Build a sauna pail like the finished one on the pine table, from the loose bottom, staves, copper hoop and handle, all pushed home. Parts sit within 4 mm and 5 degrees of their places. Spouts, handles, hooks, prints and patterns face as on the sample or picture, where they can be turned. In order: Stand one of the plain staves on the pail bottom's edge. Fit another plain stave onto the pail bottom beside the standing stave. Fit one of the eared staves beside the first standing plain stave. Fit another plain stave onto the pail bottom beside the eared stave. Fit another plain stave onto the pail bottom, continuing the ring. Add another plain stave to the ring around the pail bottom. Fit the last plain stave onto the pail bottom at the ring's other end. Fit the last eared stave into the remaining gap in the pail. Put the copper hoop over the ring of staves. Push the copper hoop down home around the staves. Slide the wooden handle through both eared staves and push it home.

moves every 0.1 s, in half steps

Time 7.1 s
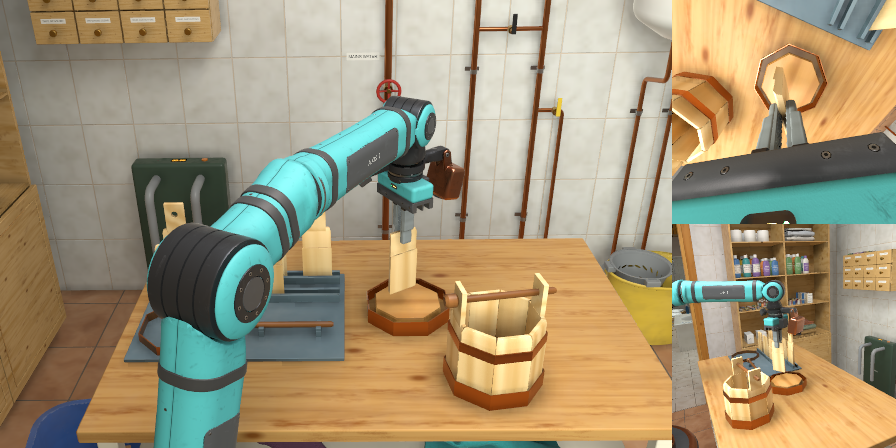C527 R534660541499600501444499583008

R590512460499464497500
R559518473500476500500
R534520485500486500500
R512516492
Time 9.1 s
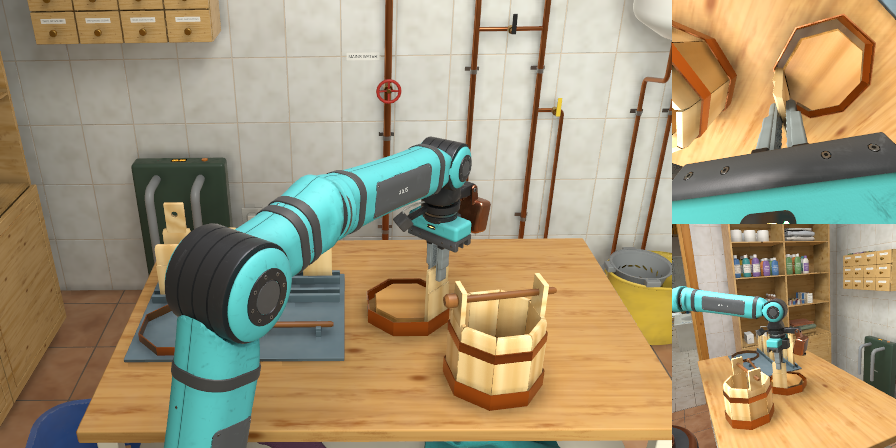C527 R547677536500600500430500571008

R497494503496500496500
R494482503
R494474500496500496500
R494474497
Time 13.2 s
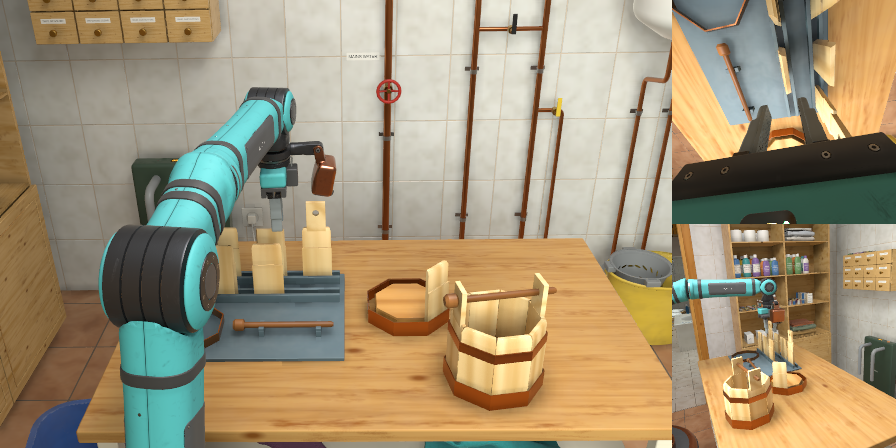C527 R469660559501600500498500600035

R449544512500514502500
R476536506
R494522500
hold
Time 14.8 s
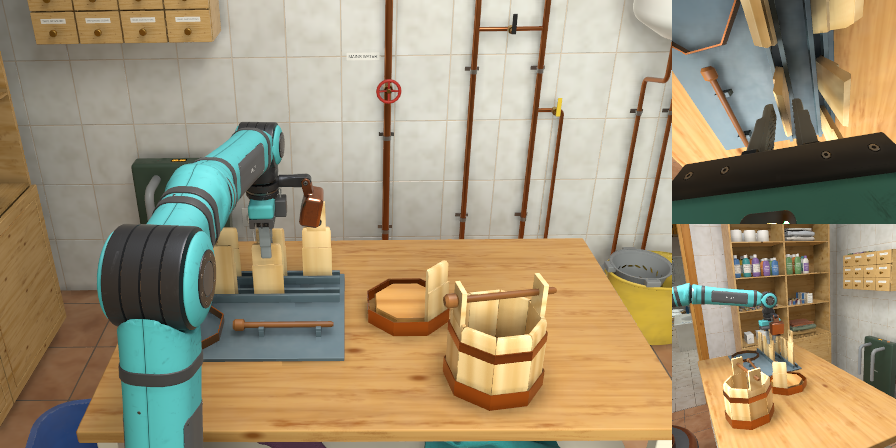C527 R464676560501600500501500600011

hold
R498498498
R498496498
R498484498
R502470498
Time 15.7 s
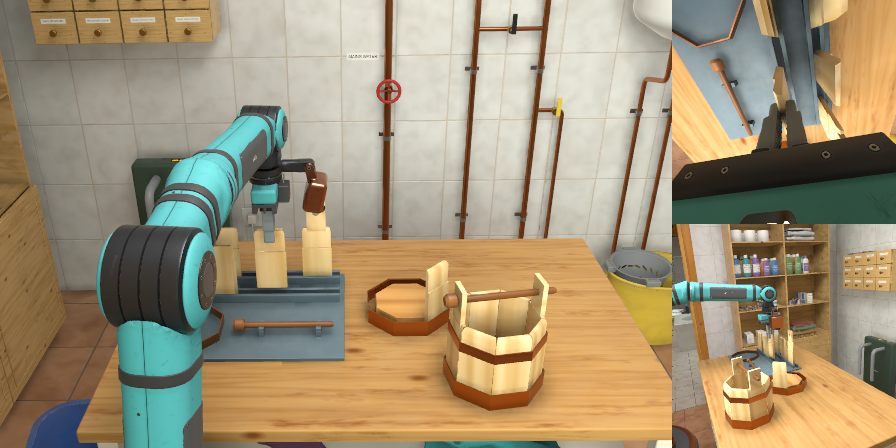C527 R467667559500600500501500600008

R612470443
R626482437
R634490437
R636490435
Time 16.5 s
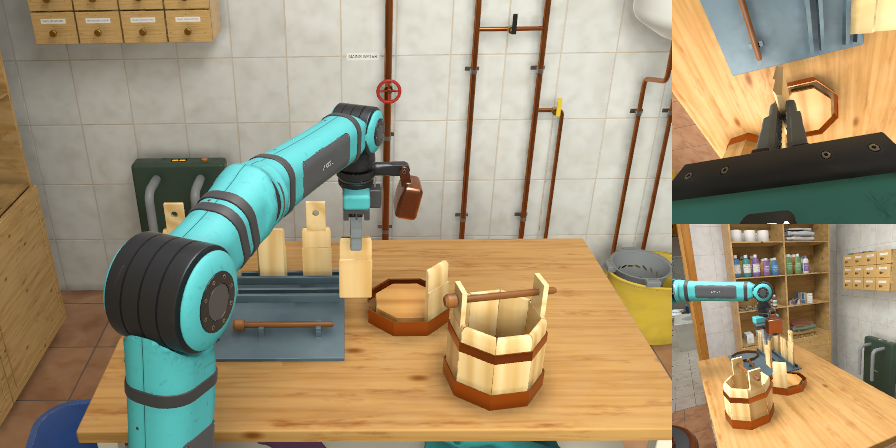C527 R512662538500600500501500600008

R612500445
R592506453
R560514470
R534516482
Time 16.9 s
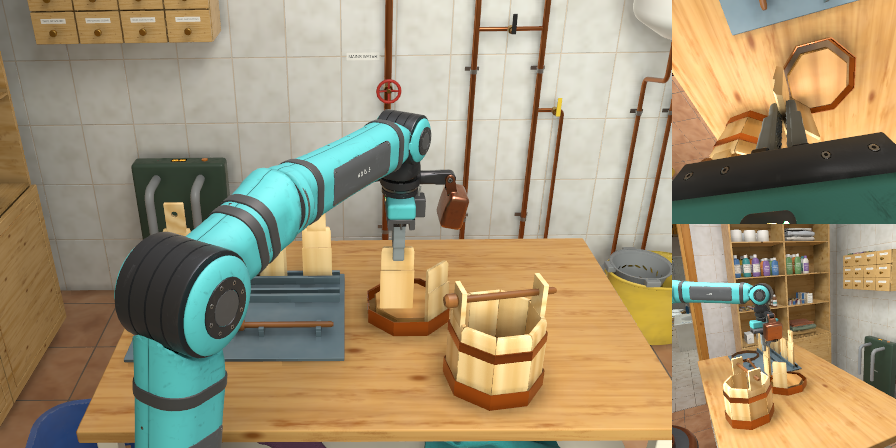C527 R529663530500600500501500600008

R514512492
hold
hold
hold
R506502504
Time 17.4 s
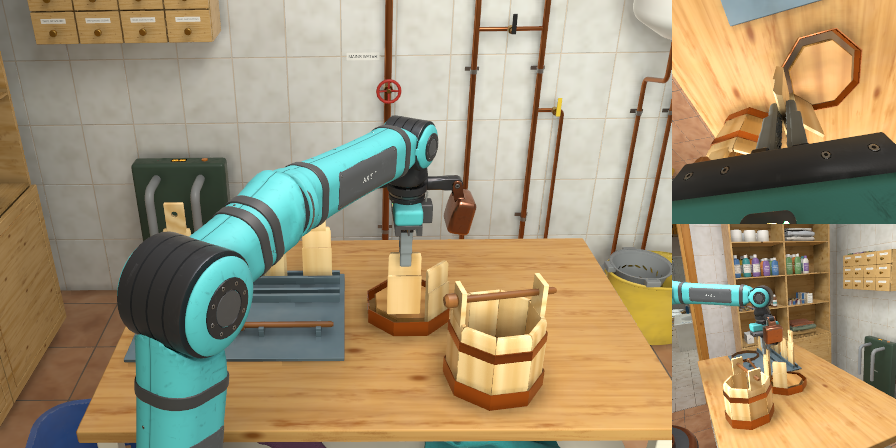C527 R531665529500600500501500600008

R516506508
R522510510
R518512508498500500500
R510514504
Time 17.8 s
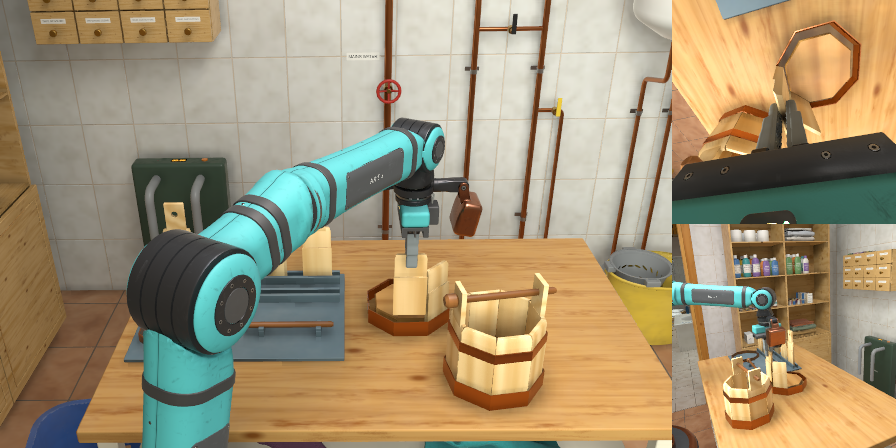C527 R534666531500600500501500600008

R502518502
R500526500
R498536498
R498544498
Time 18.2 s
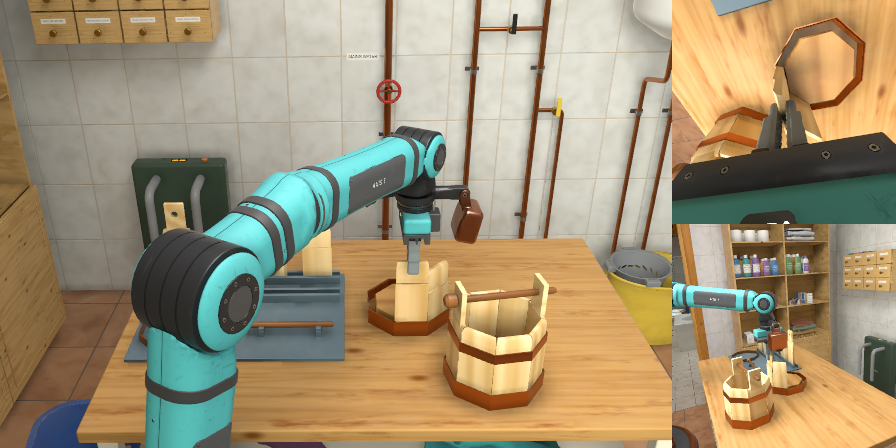C527 R535671531500600499501501600008

R498546498
R498546498
R498544498
R498530498
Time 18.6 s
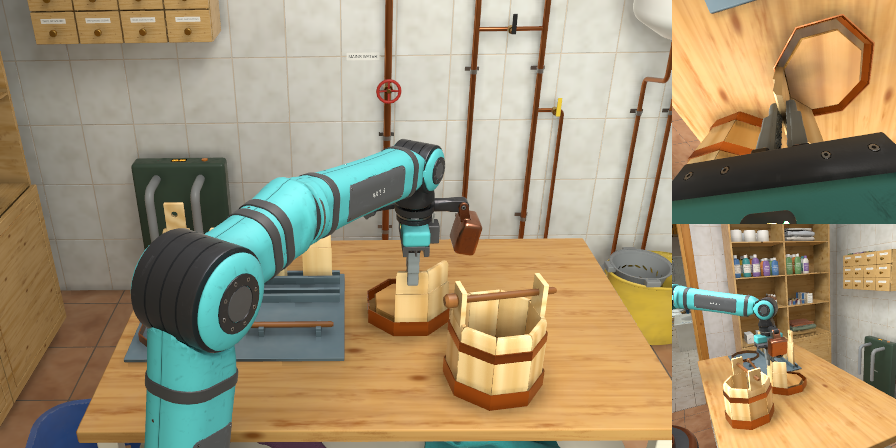C527 R535676531501600500501500600008

R498528500
R498516502496500502500
R498502504494500502500
R498490504494500502500
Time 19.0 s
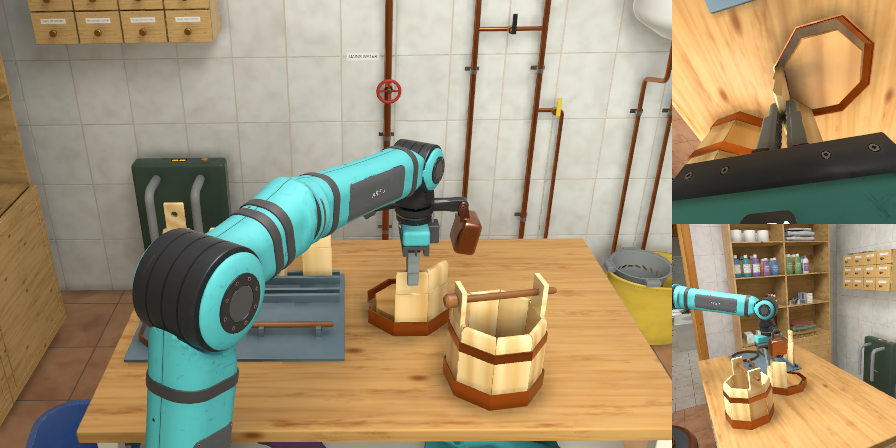C527 R535676531501600498501502600008

R498482504494500502500
R498480500
hold
hold
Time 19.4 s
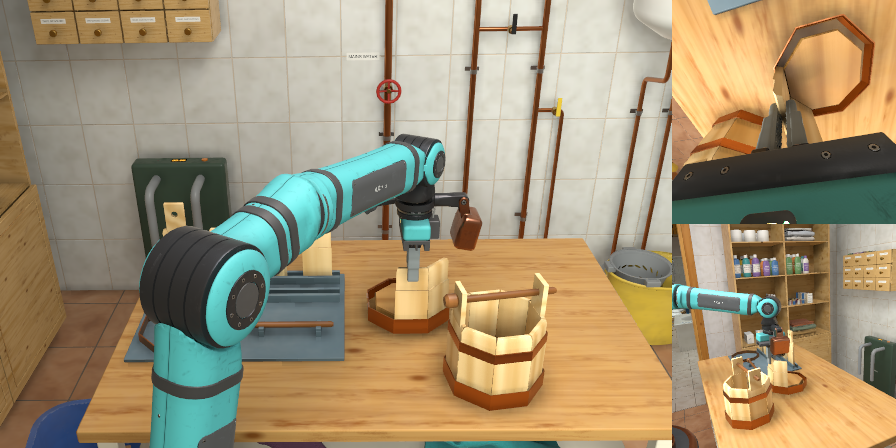C527 R535675532500600496501504600008

hold
R498492498
R498494498
R498500496502500500500
R498510494504500500500
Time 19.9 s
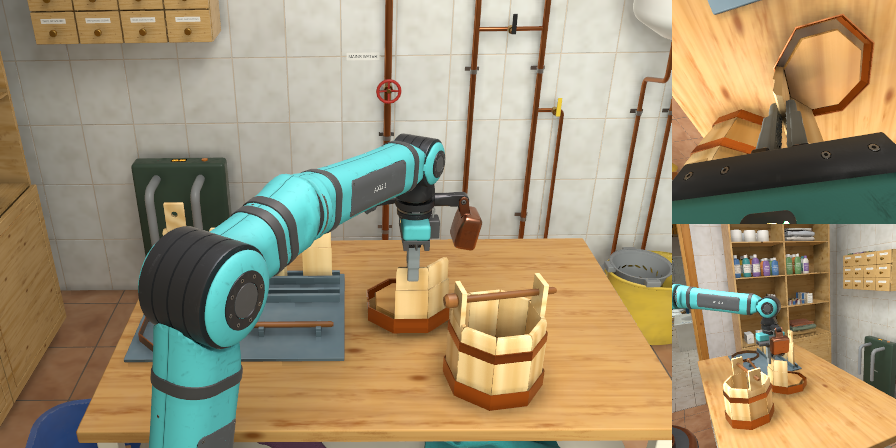C527 R535675532500600496501504600008

R498514492506500500500
R498514492506500500527
R498508494
hold
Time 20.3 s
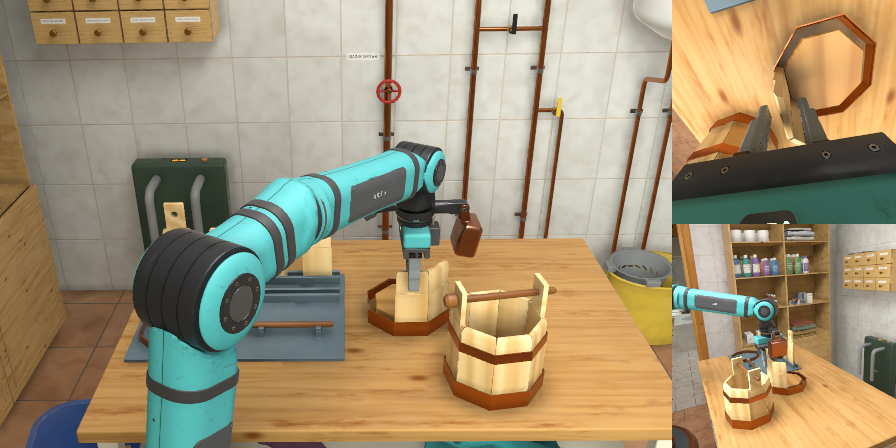C527 R535677531500600499501501600035

hold
R498496498
R498484498
R498464500
R496428500
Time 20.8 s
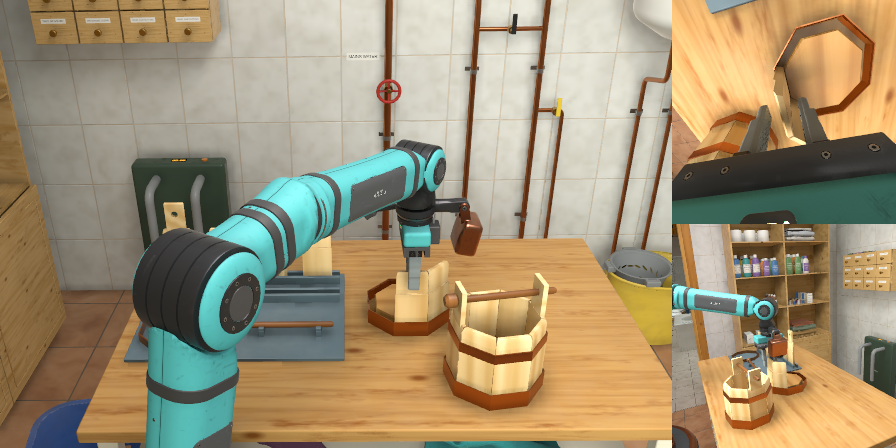C527 R535676531500600499501501600035

R492398504
R476384518
R458388538
R430410567
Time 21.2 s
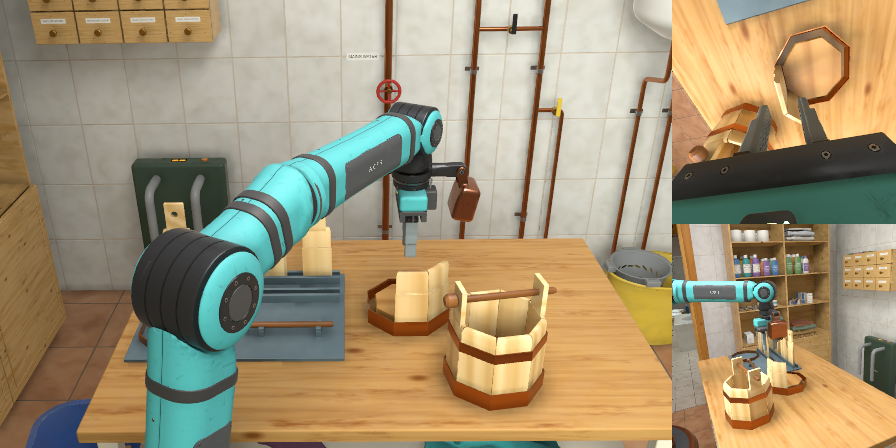C527 R533660533500600499501501600035

R411432589
R395456603
R389472607
R387480609502502500500
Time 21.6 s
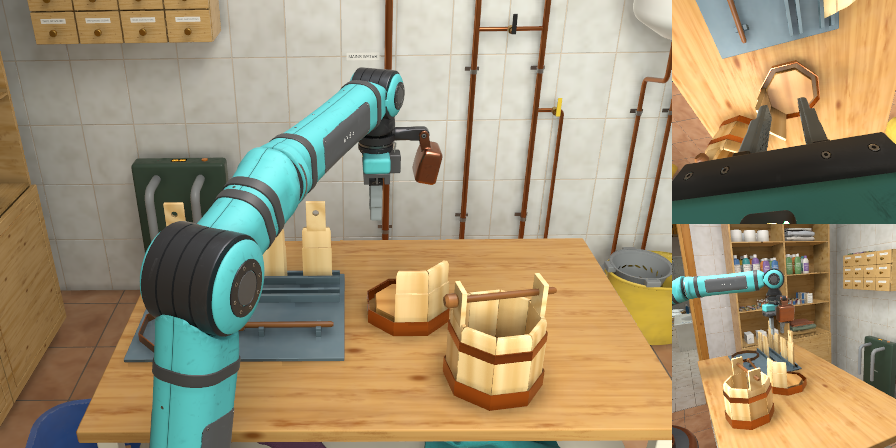C527 R516648550500600499501501600035

R387484607
R391486603
R399492595
R417504579
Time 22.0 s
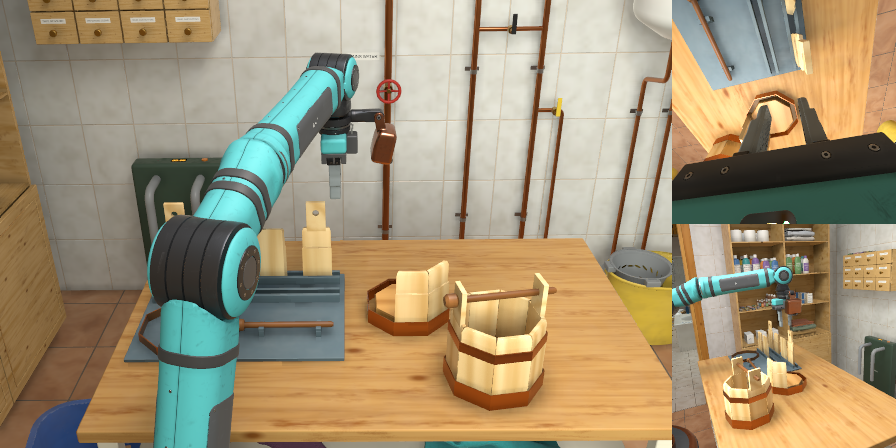C527 R497646569501600499502500600035

R437516559
R463526535
R482526514
R494518502
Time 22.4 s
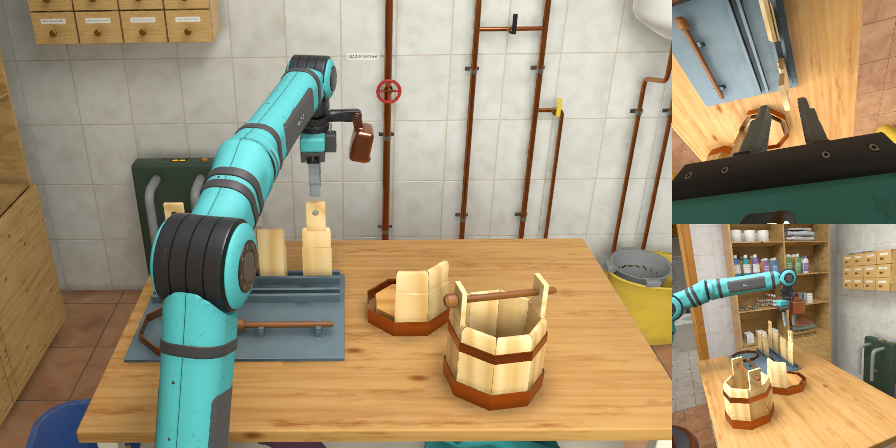C527 R489650577501600500502500600035

hold
hold
hold
R500508498
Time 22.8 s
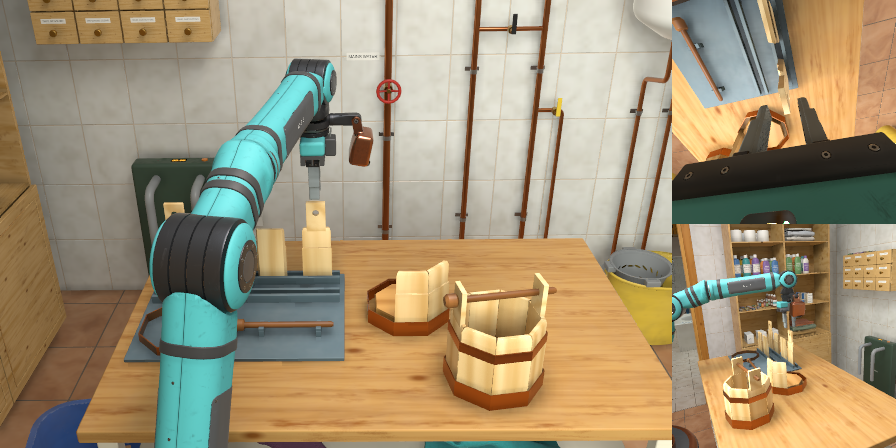C527 R489651577500600500502500600035

R500520500
R500536500502500502500
R498544500
R498542498
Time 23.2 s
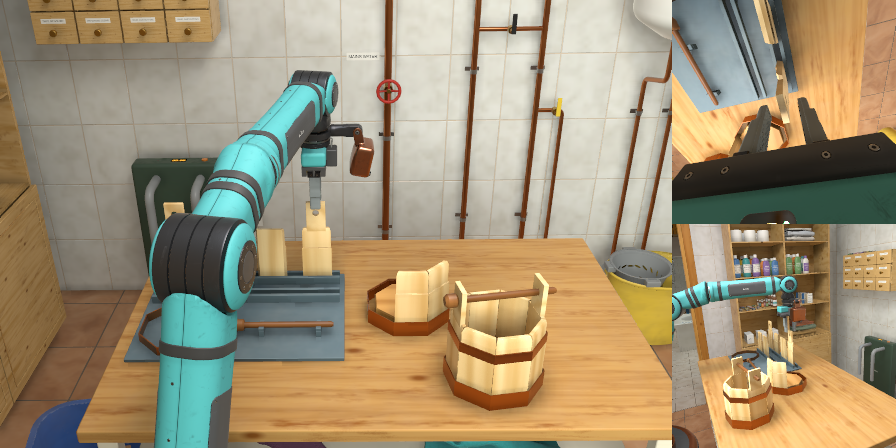C527 R489658577499600500502500600035

R498530498
hold
R500504498500500500465
hold
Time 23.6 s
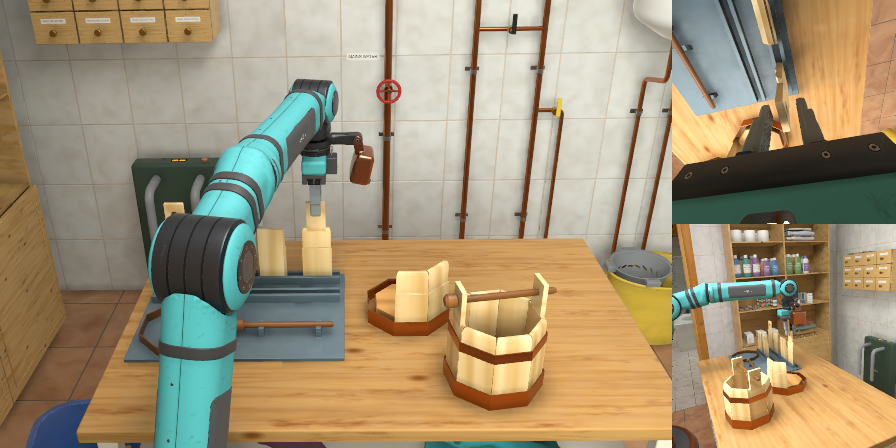C527 R489661577499600501502500600020

hold
hold
R498494498
R498482498
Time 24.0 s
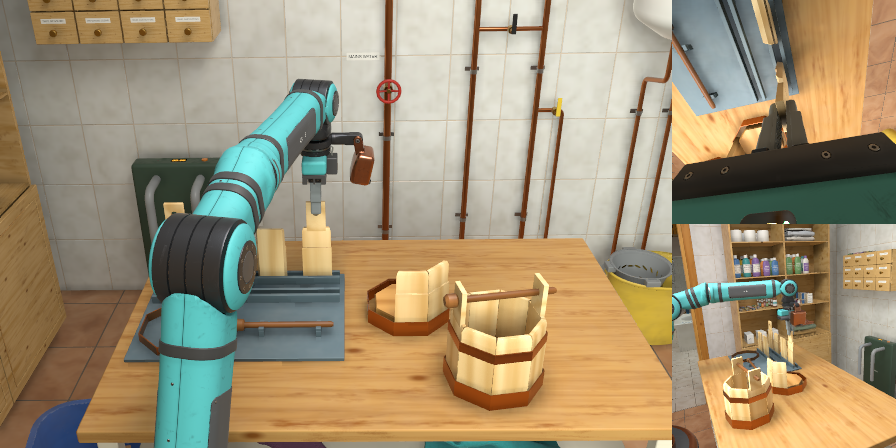C527 R489661577499600500502500600008

R500464498
R506444496500494498500
R518434496500486498500
R546442492500470500500
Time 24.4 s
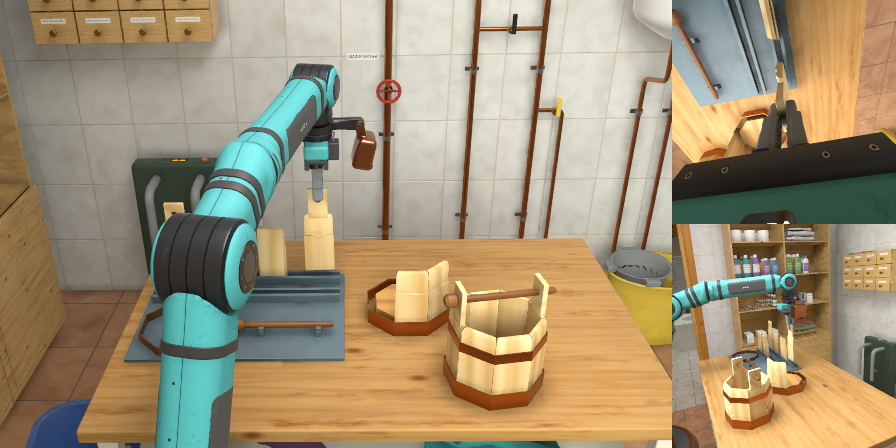C527 R490654577500600500498500600008

R574458489500454500500
R603476486500436500500
R621486485500424500500
R631490484500418500500
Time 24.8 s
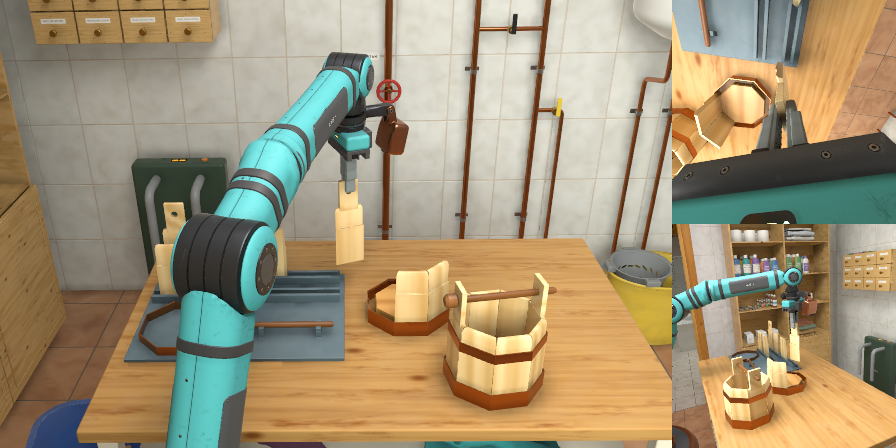C527 R509648575499600500459500591008

R634490484501416498500
R634492482501416498500
R629492476500414497500
R624490465499414499500
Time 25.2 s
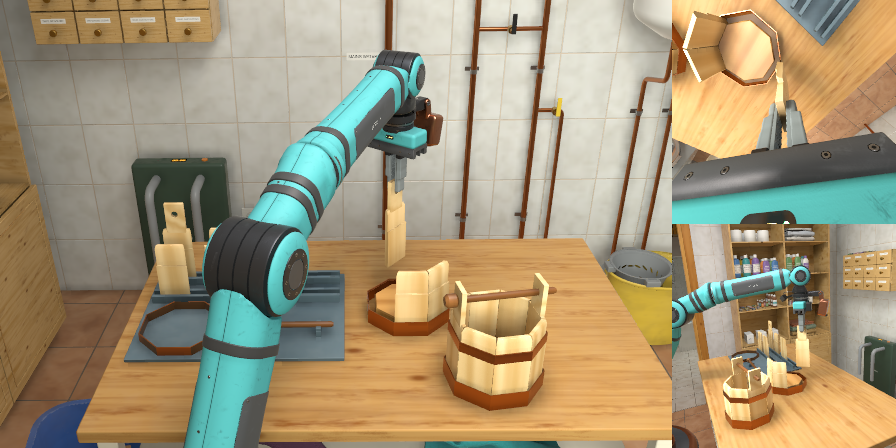C527 R532647572500600500419500559008

R619490452499416498500
R602490433500422500500
R584492420502430499500
R559498417502444499500
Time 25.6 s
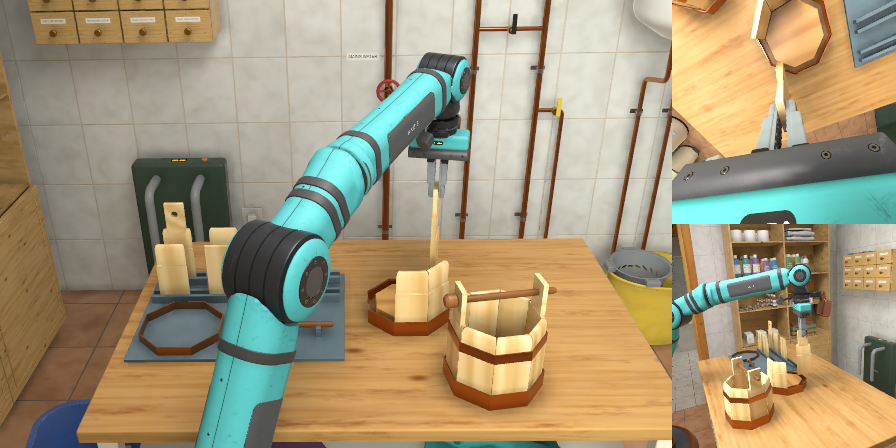C527 R550646561500600500401500517008

R538504424500458498500
R521514447500472498500
R510518469
R502514486500494500500
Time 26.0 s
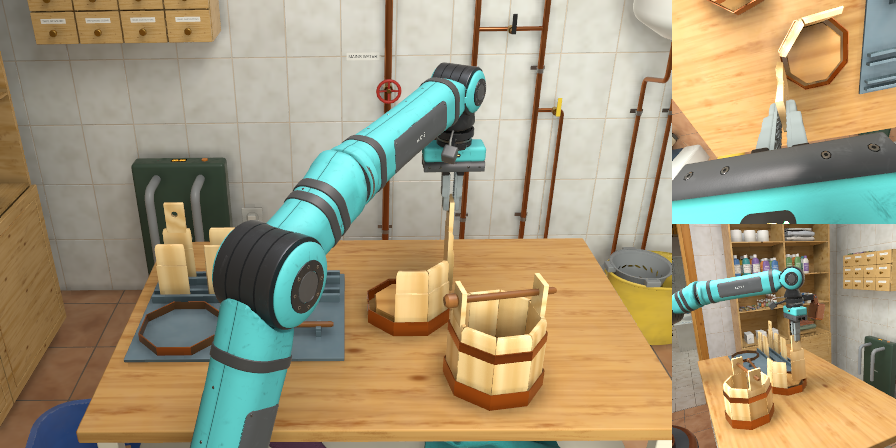C527 R554649552501600500400501501008

hold
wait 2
R498496498
hold
R494498494
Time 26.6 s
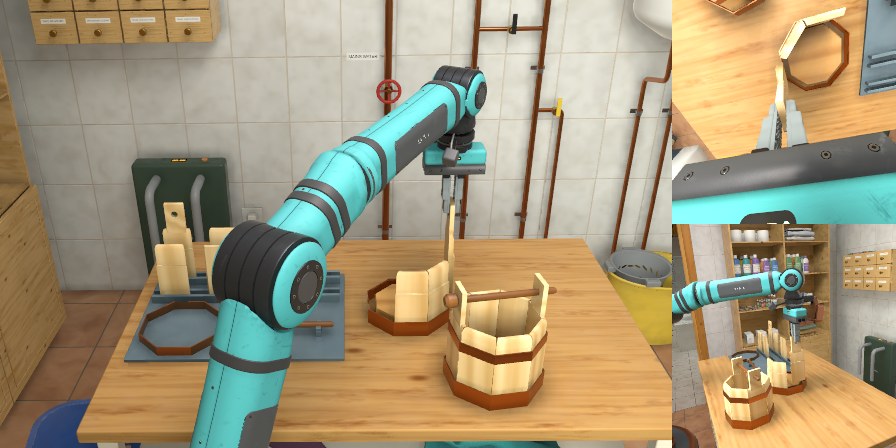C527 R554650552500600500400500501008

R488502486
R484506480498502500500
R486510478
R490514484
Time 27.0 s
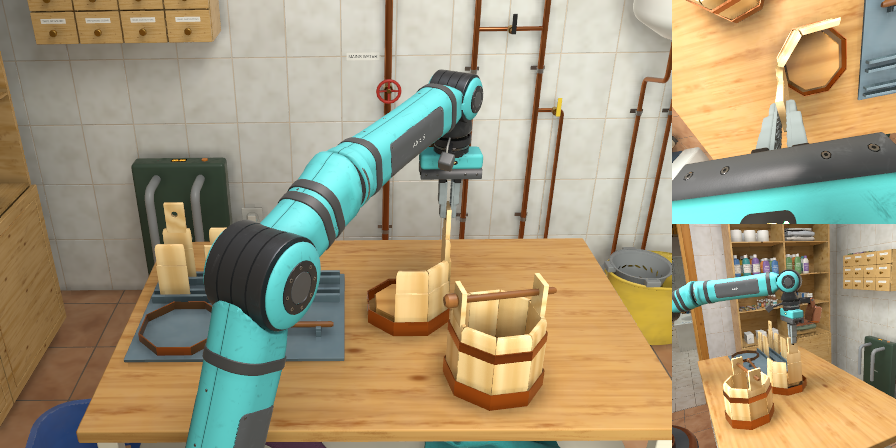C527 R552651549500600499400500501008

R494518492
R496522496
R496532498
R498540498
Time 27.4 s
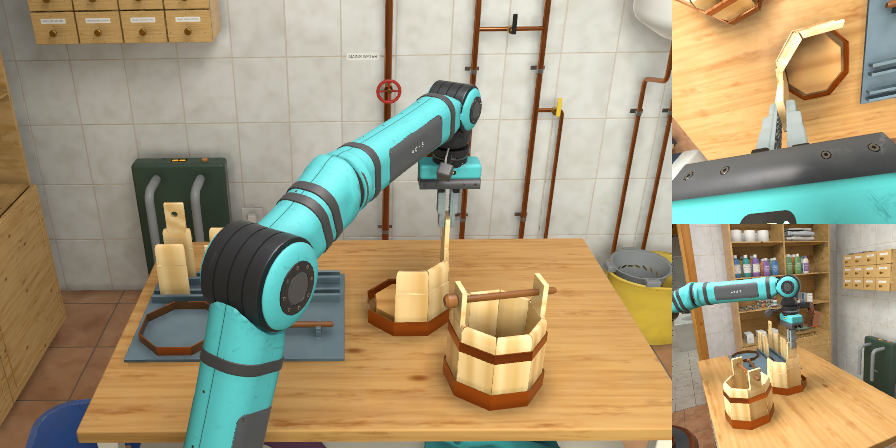C527 R552657549500600499400500502008

R498546498
R498544498
R498546498
R498536500
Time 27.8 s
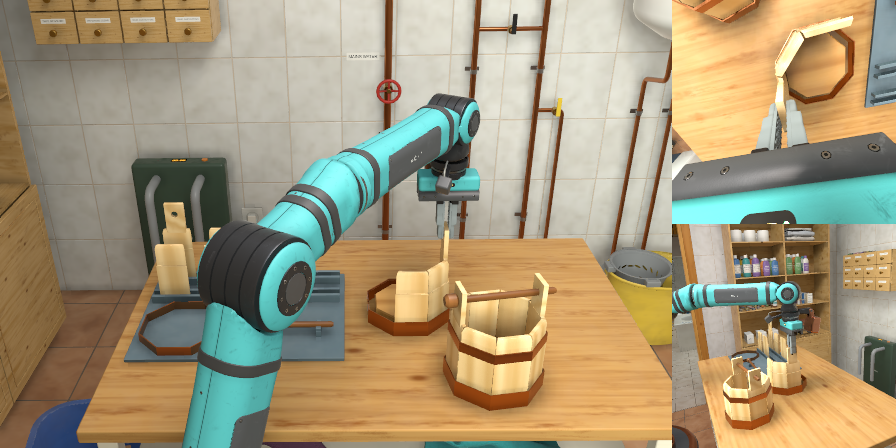C527 R552661548501600500400501502008

hold
R498522500
R496508498500500498500
R492496498500500496500
R490484498500500494500
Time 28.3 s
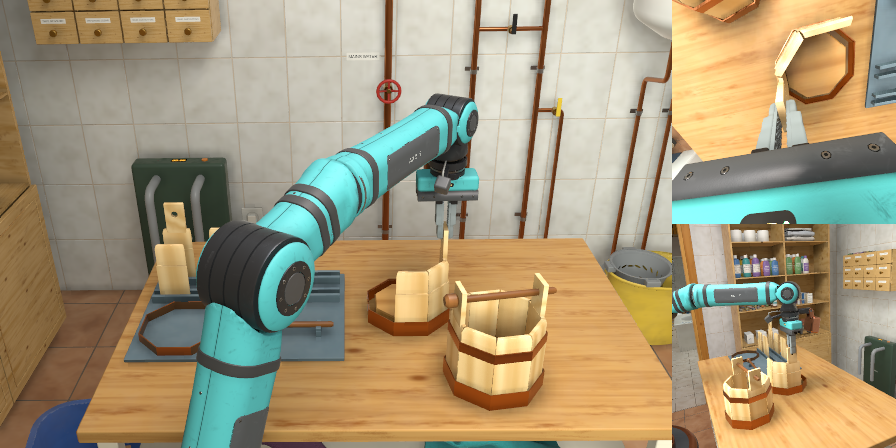C527 R552661549501600499400501501008

R492480498
R494478498
hold
hold
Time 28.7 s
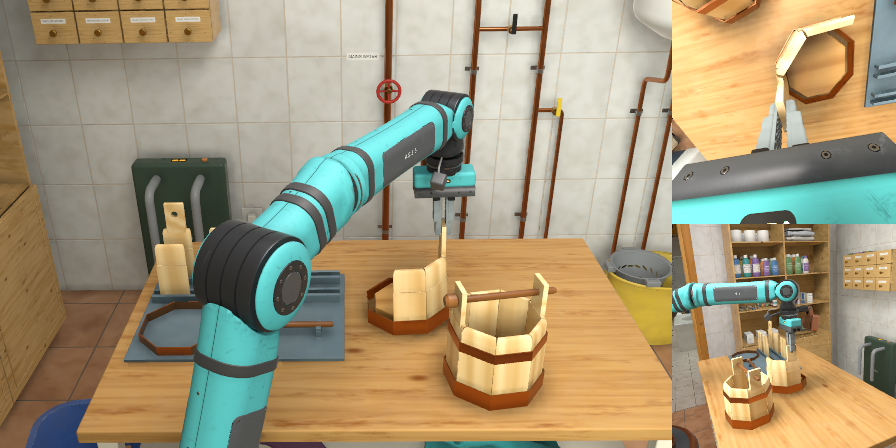C527 R551659549503600499400503501008

R498494498
hold
R500498498
R502506498500500502500
R504512498500500504500
R506516498500500504500
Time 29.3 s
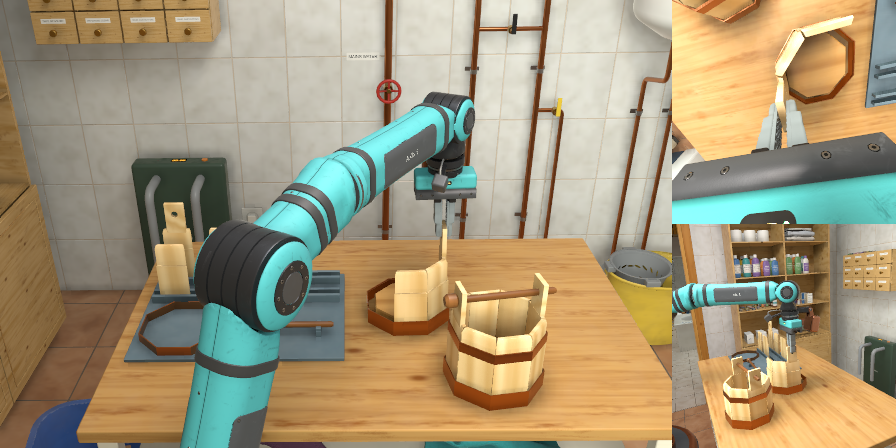C527 R551661549502600499400502502008

R504510498500500504527
R502508498
hold
hold
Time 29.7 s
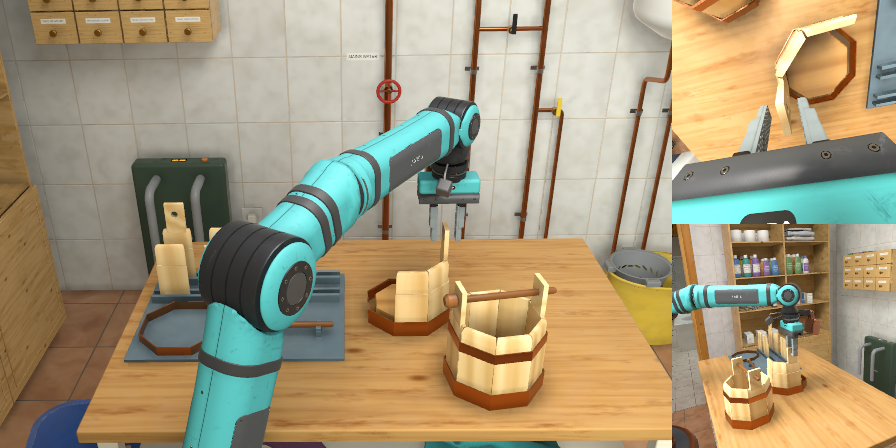C527 R552663549500600499400500501035

R496488496
R498474498
R498444498
R496406498
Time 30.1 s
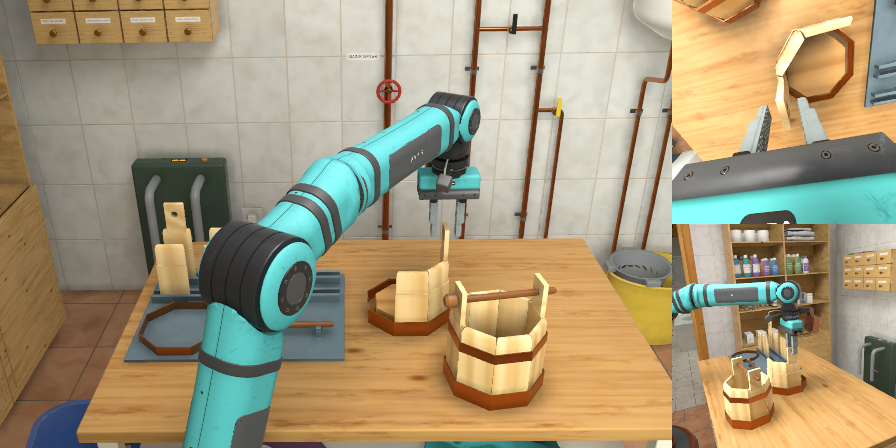C527 R552659549500600499400500502035

R484384500500494500500
R462380501500486500500
R430402505500474500500
R392430508500458500500
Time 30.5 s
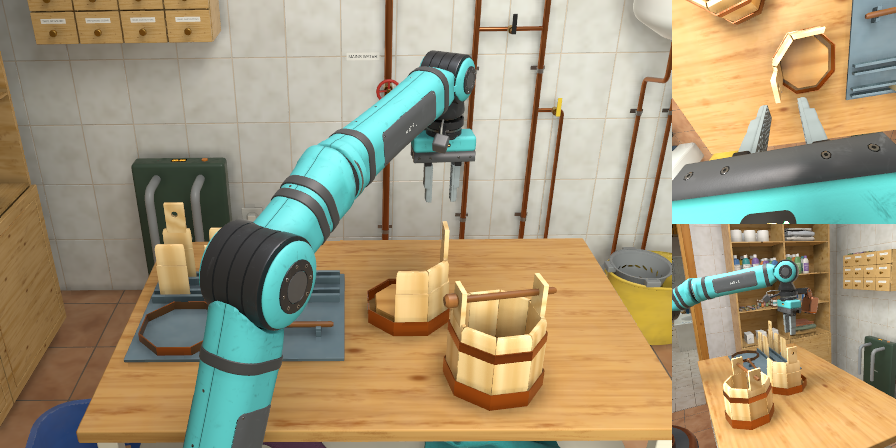C527 R547640549501600499400501494035

R363462510500446500500
R345486513500440500500
R342506513500438500500
R341520513501438503500
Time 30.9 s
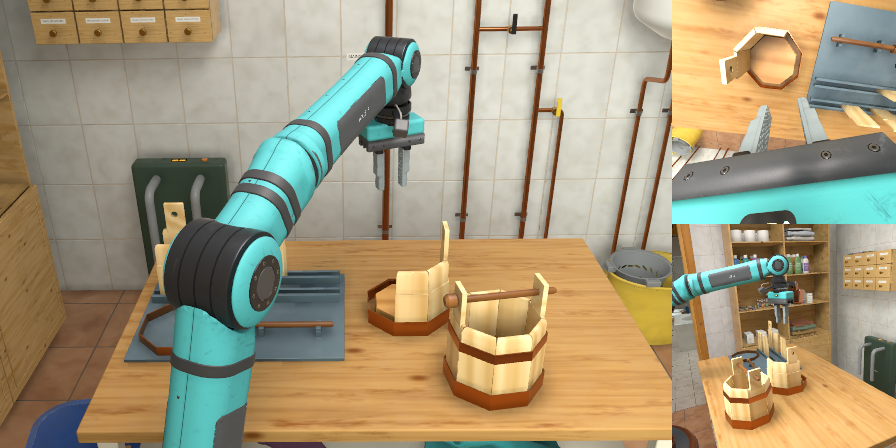C527 R522636552501600499408501461035

R341532512501438503500
R343542513501438503500
R344548511499438502500
R345552514502438501500
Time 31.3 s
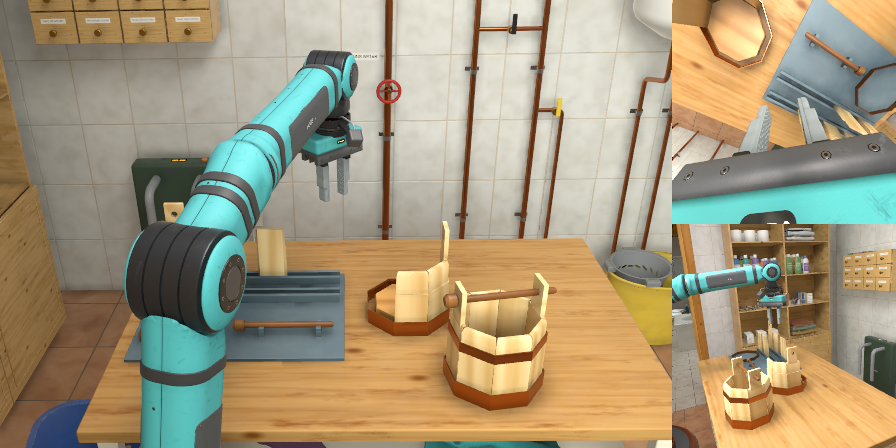C527 R495643554501600500429500430035

R346552512501440501500
R347554514501440502500
R348554513500440503500
R348556513499440503500
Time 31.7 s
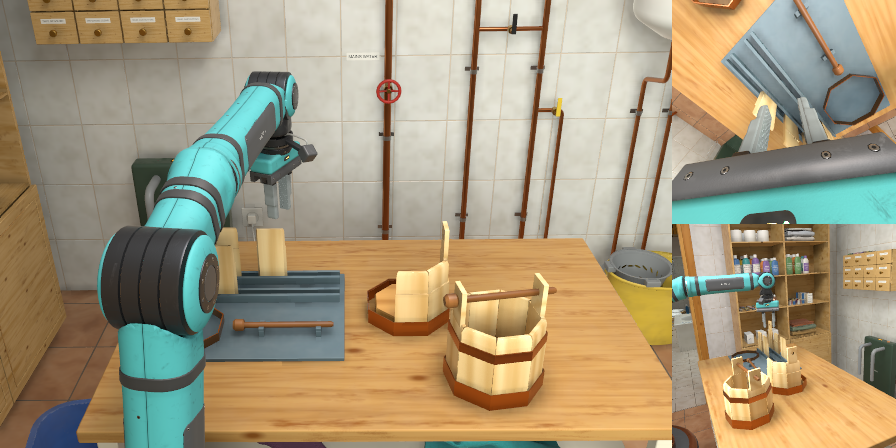C527 R469653557501600500459500409035

R358552512499444503500
R372546511501450502500
R395538510500458502500
R420532506500468502500
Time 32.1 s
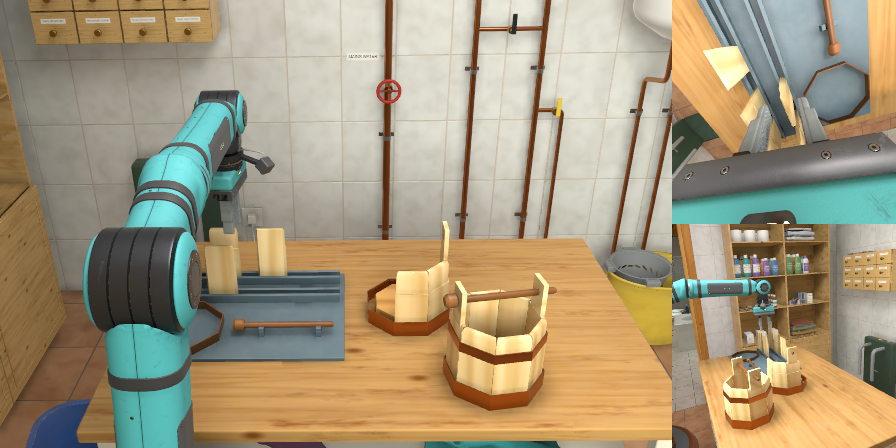C527 R446661559501600500489500401035

R448528504500480502500
R474526500500490502500
R492518500
R500510498
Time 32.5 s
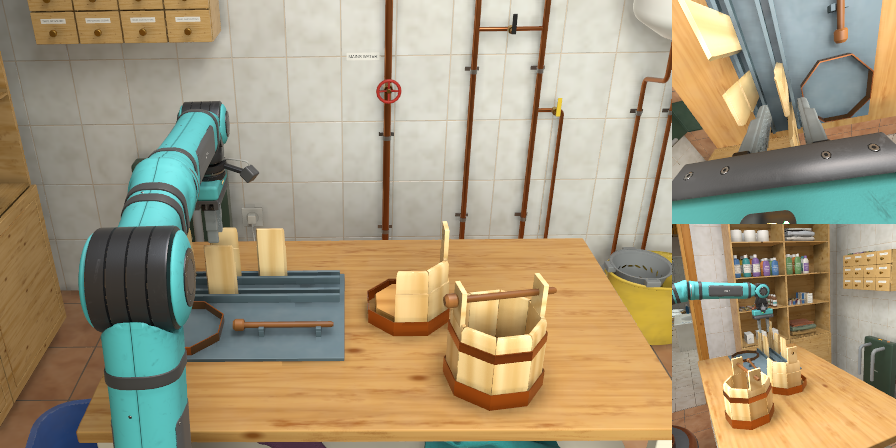C527 R439666559500600500498500400035

R500502498500500500500
hold
R500498498
hold
hold
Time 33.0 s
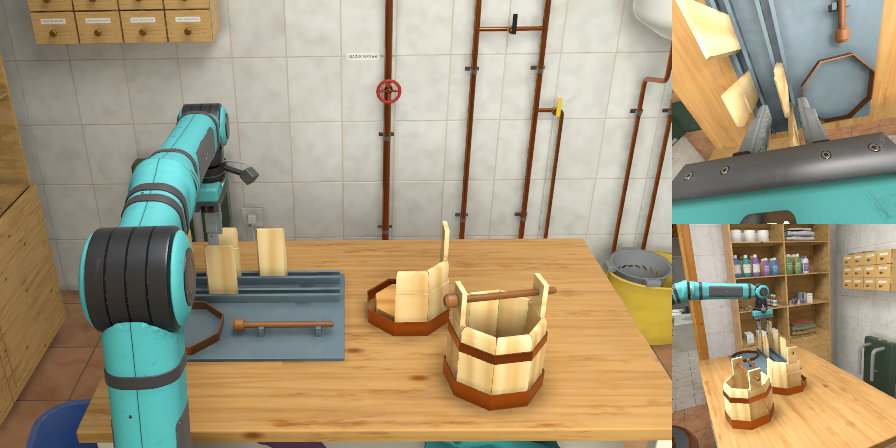C527 R439667559500600500498500400035

hold
R502498498
hold
hold
R502498498
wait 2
R502506498
R502518498
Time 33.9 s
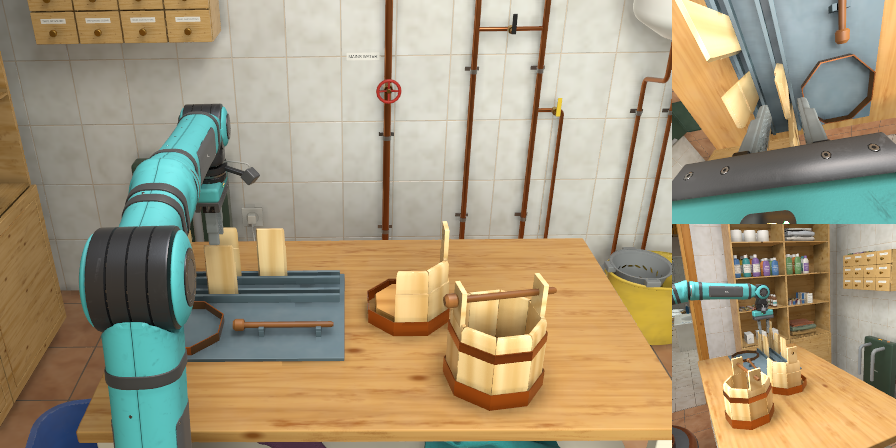C527 R439667559500600500498500400035

R502534498
R502542498
R502540498
R500530498
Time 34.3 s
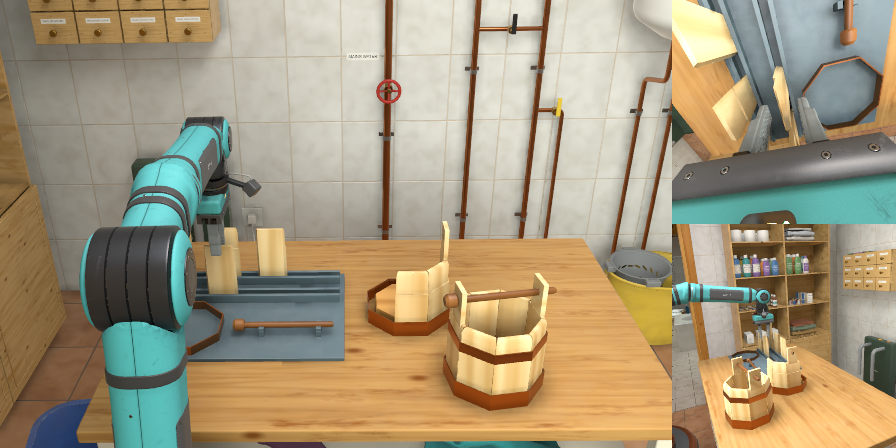C527 R440674559500600500498500400035

hold
R500504498500498500465
hold
hold
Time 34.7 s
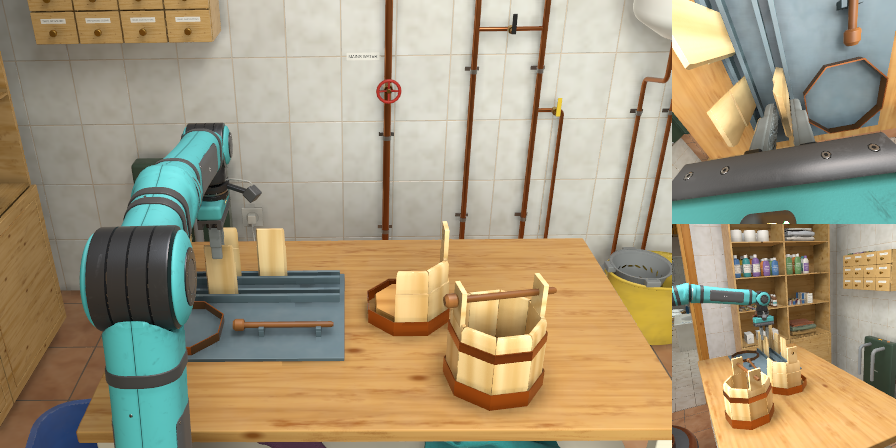C527 R440676559500600500499500400008

hold
R500496498
R500482498
R502466498
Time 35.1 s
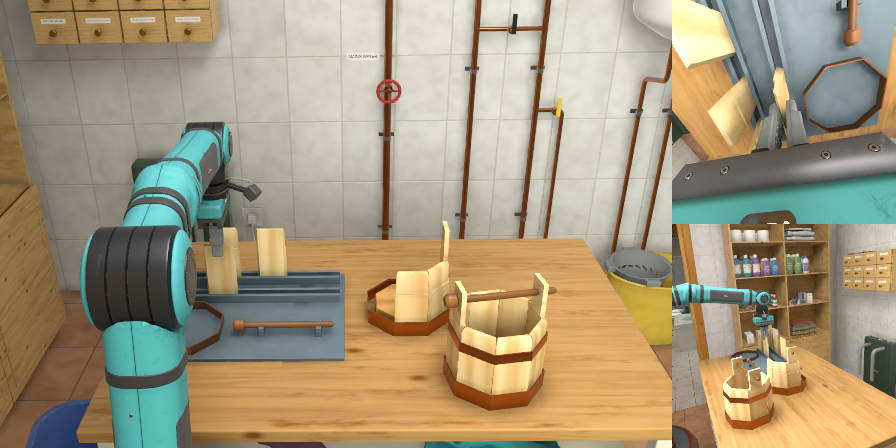C527 R440675559500600500499500400008

R512446498502504500500
R528436500502506500500
R566440501500514500500
R604456503500522500500
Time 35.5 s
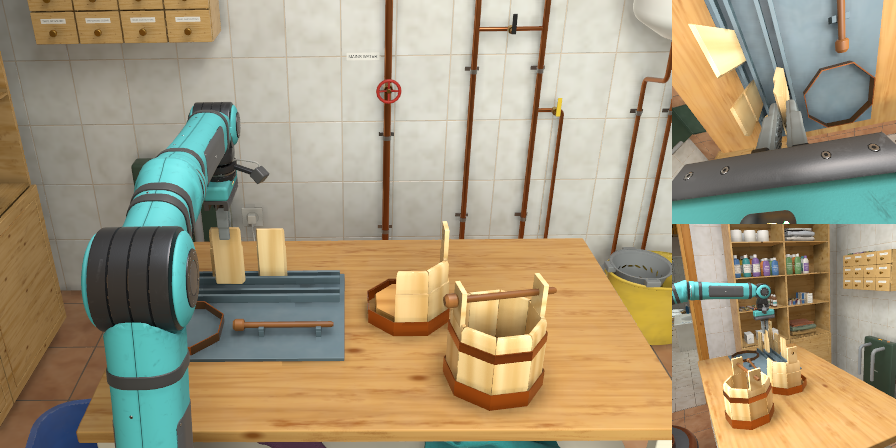C527 R446665560500600500494500400008

R636476506500528500500
R651486506500532500500
R656492504500532500500
R657494505500534498500
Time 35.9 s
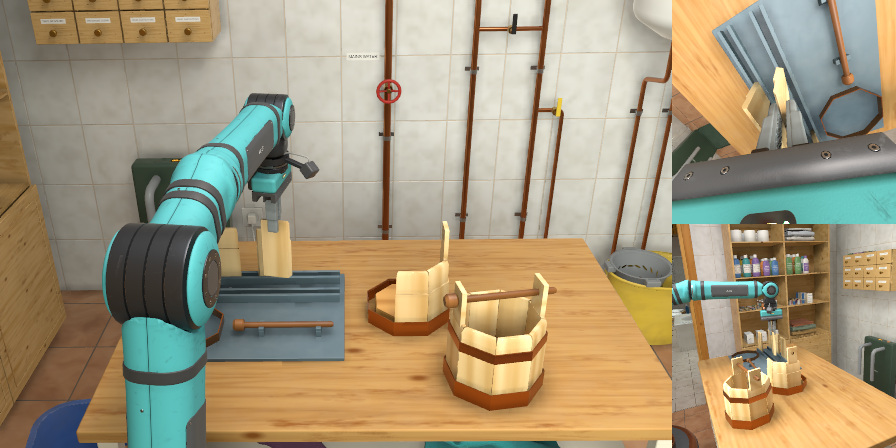C527 R472663561499600500475500403008

R659494505500534498500
R659494505499534498500
R660494505499534498500
R659496506499534498500
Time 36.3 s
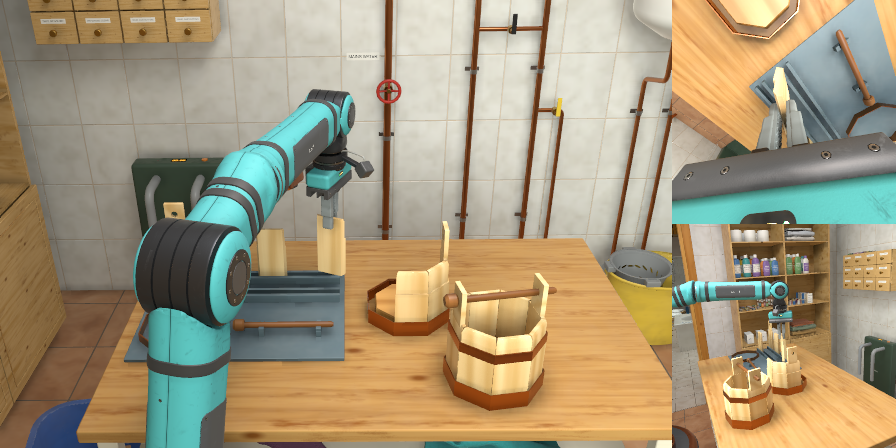C527 R500662562499600500456499410008

R659494506501534497500
R657494506501534497500
R655494506501532497500
R648496505499532498500
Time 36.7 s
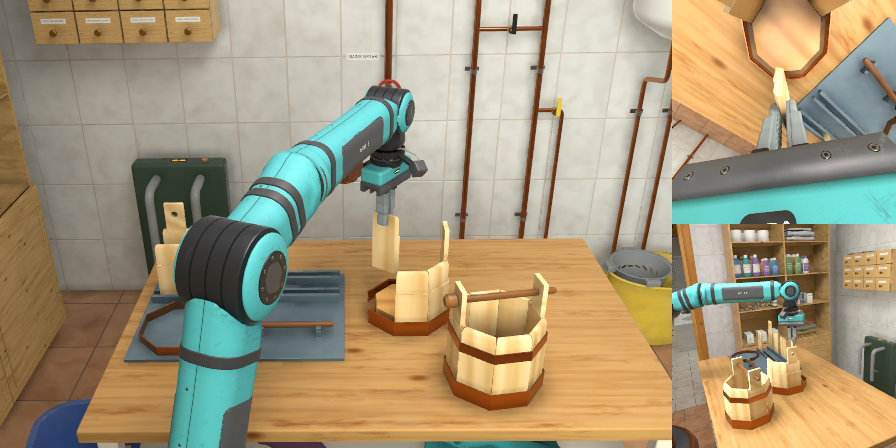C527 R527661564499600500439500421008

R630502504499528498500
R605506502499522498500
R569512503501514499500
R540516501501508499500
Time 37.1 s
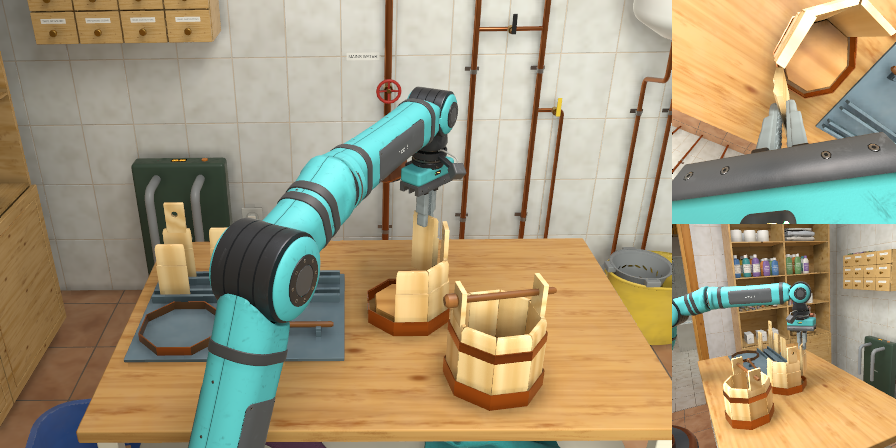C527 R545663564499600500429499429008

R516512499
hold
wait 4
R496496499
R494496500
